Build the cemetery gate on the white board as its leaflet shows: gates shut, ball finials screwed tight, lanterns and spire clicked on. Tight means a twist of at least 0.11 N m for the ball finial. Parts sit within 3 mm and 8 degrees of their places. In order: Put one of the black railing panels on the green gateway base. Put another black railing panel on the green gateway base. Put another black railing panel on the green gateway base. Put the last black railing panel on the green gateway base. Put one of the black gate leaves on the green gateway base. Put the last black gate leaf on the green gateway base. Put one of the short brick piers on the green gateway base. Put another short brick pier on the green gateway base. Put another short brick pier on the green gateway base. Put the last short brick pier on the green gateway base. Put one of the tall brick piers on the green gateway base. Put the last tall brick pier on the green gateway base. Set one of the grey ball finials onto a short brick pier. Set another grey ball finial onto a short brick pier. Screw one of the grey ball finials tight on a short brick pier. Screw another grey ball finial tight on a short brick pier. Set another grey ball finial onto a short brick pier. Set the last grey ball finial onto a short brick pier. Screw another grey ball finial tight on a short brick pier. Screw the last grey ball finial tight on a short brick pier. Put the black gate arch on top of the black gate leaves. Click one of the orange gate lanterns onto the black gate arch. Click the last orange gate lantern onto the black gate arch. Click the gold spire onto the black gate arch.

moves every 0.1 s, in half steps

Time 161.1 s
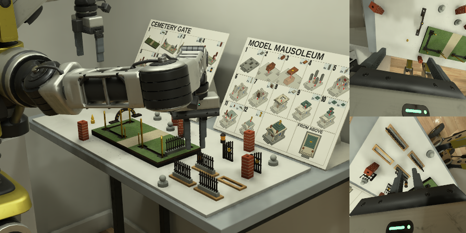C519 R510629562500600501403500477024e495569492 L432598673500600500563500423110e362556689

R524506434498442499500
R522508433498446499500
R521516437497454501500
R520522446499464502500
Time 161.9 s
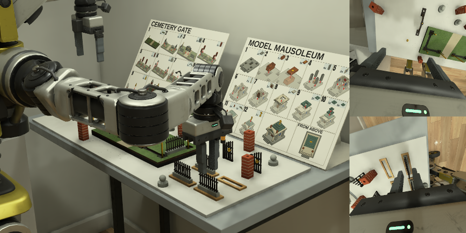C519 R516635544500600500423500437024e485579479 L432598673500600500563500423110e362556689

hold
hold
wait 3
R499508502
R499516502
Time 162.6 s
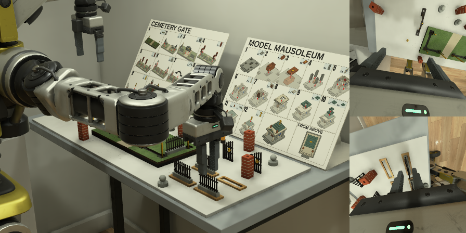C519 R516636544500600500423500437024e485579479 L432598673500600500563500423110e362556689

R499530502
R500538500
R500534500
R500522500
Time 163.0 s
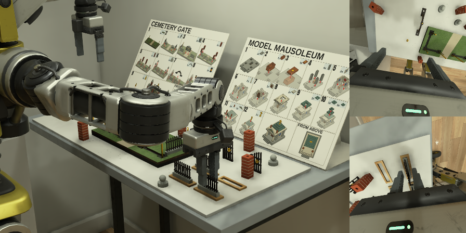C519 R516643545500600500423500437024e486579479 L432598673500600500563500423110e362556689

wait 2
R500500500
hold
R500500500500500500476
hold
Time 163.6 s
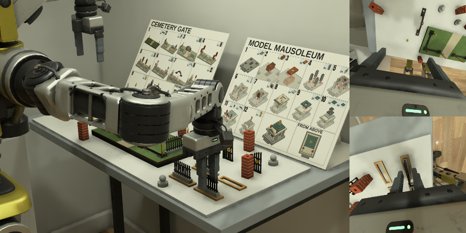C519 R516644545500600500423500437024e486580479 L432598673500600500563500423110e362556689

hold
hold
hold
hold
R500488500
